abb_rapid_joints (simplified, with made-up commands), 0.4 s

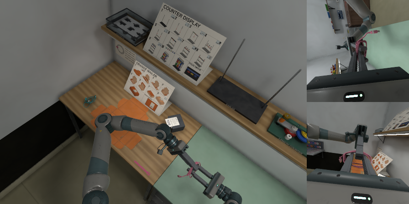R joints 34 12 -9 117 97 -77 149, 529 10 1240, 0 100 0, 100 0 0, 34. L joints 79 46 -67 118 117 -43 62, 531 -5 1256, 0 -93 -38, 0 38 -93, 6. Torso joints 790. Base. Camera 68 47 2308, 49 30 -82, 64 -76 11
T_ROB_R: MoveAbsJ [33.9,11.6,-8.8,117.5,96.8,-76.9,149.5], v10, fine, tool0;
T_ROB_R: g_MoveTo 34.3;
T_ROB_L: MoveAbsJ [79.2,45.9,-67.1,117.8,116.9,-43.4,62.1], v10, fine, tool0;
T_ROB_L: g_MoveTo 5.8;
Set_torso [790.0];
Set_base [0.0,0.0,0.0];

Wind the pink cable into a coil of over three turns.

T_ROB_R: MoveAbsJ [34.0,11.5,-8.9,117.3,96.7,-76.9,149.4], v10, fine, tool0;
T_ROB_R: g_MoveTo 34.4;
T_ROB_L: MoveAbsJ [79.1,45.9,-67.0,117.8,117.1,-43.3,62.0], v10, fine, tool0;
T_ROB_L: g_MoveTo 0.0;
Set_base [0.0,-0.1,0.0];
